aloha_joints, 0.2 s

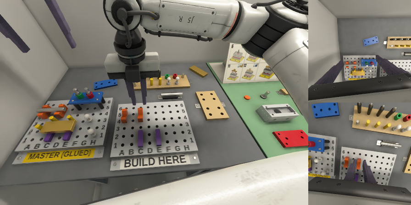R joints 99 16 -84 98 -81 97 -90, 407 -18 942, 0 0 -100, -14 -99 0, 25. L joints 125 21 -118 50 123 -101 24, 570 234 1087, 0 0 -100, 0 -100 0, 128. Torso joints 289. Base. Head -12 51. Camera 144 -16 1252, 61 -13 -78, -21 -98 0
[2.184, 0.370, -2.053, 0.870, 2.149, -1.769, 0.418, 1.00, 1.722, 0.288, -1.470, 1.710, -1.406, 1.692, -1.562, 0.19, 0.289, 0.000, 0.000, 0.000, -0.210, 0.894]

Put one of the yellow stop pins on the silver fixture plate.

[2.183, 0.370, -2.053, 0.869, 2.149, -1.769, 0.418, 1.00, 1.740, 0.266, -1.464, 1.521, -1.414, 1.731, -1.727, 0.19, 0.289, 0.000, 0.000, 0.000, -0.210, 0.894]
